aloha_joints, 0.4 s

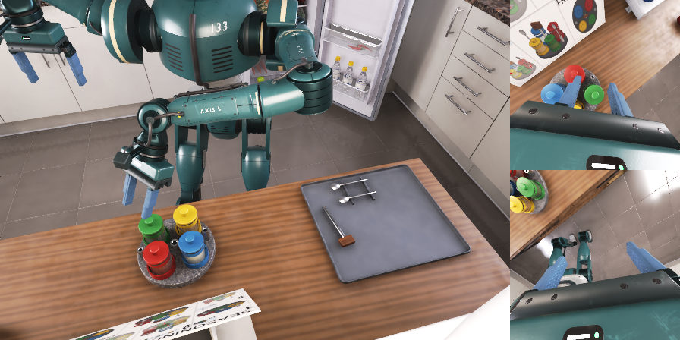R joints -4 120 34 123 -49 95 -135, 298 -292 375, 0 0 -100, 0 -100 0, 110. L joints 98 14 -99 96 71 -63 61, 516 -62 209, 45 -27 -85, -47 -88 4, 49. Torso joints 406. Base. Camera 908 258 785, -67 -10 -73, -13 99 -2
[1.714, 0.248, -1.720, 1.667, 1.241, -1.105, 1.060, 0.45, -0.063, 2.093, 0.593, 2.148, -0.857, 1.660, -2.352, 1.00, 0.406, 0.000, 0.000, 0.000]

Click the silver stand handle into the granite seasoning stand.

[1.656, 0.515, -1.702, 1.776, 1.420, -1.088, 1.003, 0.49, -0.064, 2.093, 0.593, 2.149, -0.857, 1.659, -2.351, 1.00, 0.406, 0.000, 0.000, 0.000]
